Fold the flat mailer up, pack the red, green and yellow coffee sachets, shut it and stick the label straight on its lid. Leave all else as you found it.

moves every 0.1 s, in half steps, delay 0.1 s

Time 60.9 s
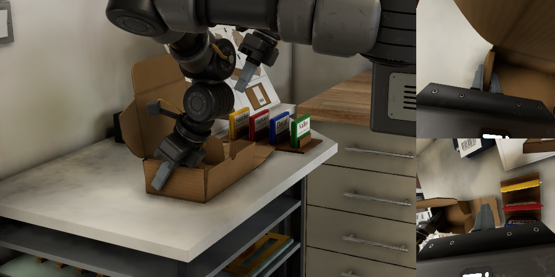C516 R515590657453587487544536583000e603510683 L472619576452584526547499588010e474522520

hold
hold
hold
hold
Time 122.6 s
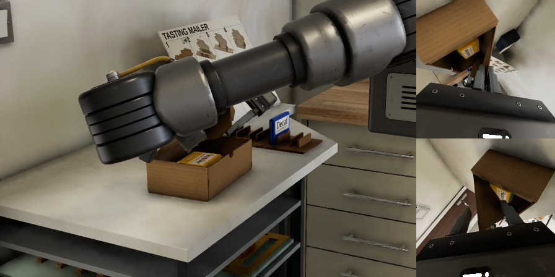C516 R501596614424553462564571470070e597539683 L484593582501543590438429535007e474554458

R545430549509510480500e532404512 Le500502500
R518412536516516468500e479358485
R492406521523522456500e428324449
R473408498529526450500e391312409
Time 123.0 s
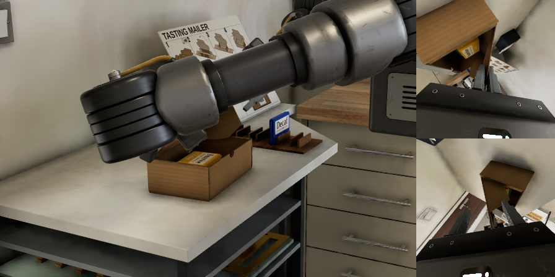C516 R510583623429563470570565469070e603521685 L484593583501543590438429535007e474554458

R464414474530530448500e372324370
R461436447527528453500e371362351
R459462423522522462500e380406345
R461482408518518469500
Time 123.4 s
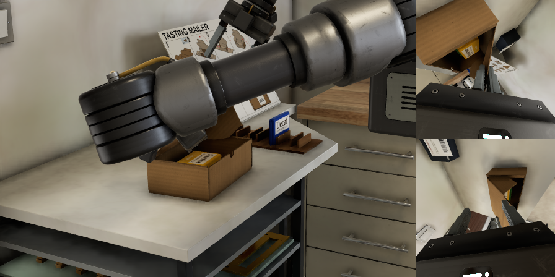C516 R504567619450587494582545465070e581488664 L484593583501543590438429535007e474554458

R462490402516516472500
R468506412514514476500
R475534435510510483500
R491546460506506490500
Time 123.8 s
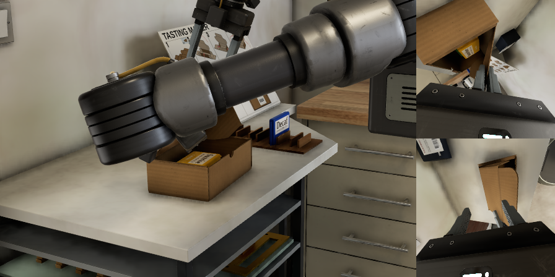C516 R497564601469595509586532460070e561481634 L484593582501543590438429535007e474554458

R508538479
R519526490
R523528492
R518532492
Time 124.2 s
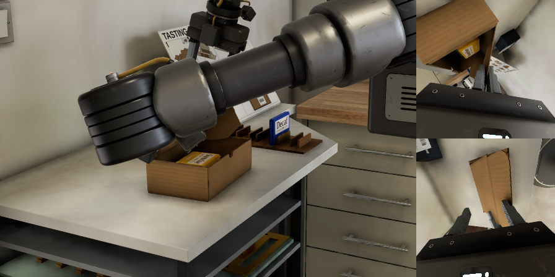C516 R497572594474596512586529459070e555484627 L484593582501543590438429534007e474554458

R512536495
R506540497
R504544500e488520497
R503544499
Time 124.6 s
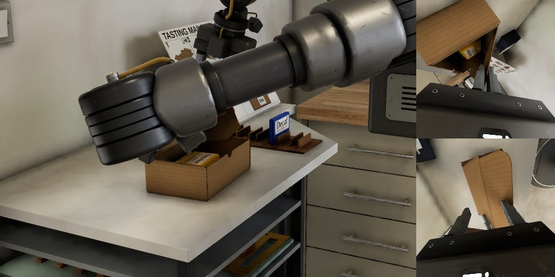C516 R500578593474596512586529459070e553488628 L484594582501544590439429535007e474554458

R503542499
R499540502
R490536506
R482532508
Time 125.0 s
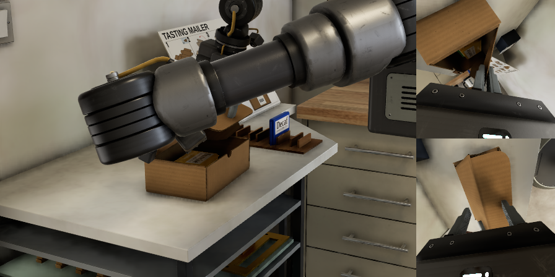C516 R500586593474596512586529459069e551492628 L484594582501544590439429535007e474554458

R478526510
R477520512
R477514512
R480510511
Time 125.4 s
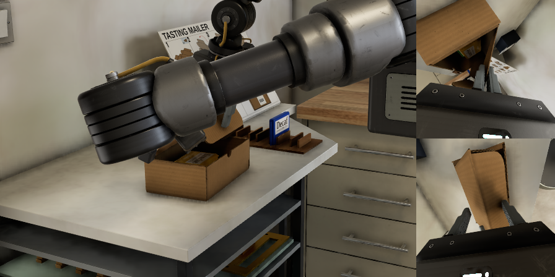C516 R496591595474596512587528459070e549496628 L484594582501544590439429535007e474554458

hold
hold
hold
R497502501501500503489
R497504501502498504478
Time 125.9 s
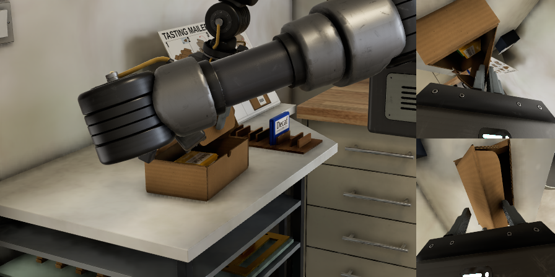C516 R494592596474596512587528459070e548498628 L484593583500544590438429534007e474554458

R497506501
R496504500501498503478
R496502500501498503500
hold
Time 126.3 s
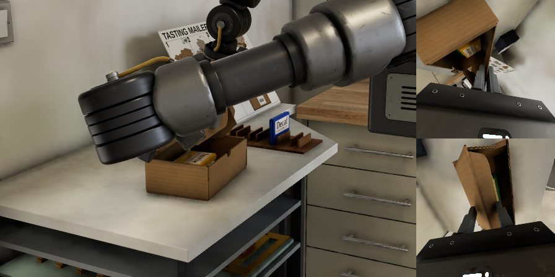C516 R494593596474596513587529460039e548498628 L483593583500543590438429534007e474554458

hold
R497500501 L505502499500502500523
hold
hold
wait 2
